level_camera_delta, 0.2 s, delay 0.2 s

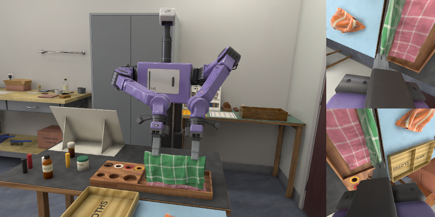R -19 371 883, -6 92 -40, -15 -40 -90, 2. L 139 371 858, -6 92 -40, 14 40 90, 2. Base. Camera 533, 1 20 98, 100 -3 0

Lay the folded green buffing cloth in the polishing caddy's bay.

R503522513501500500499 L503523514501500500499 B500500500
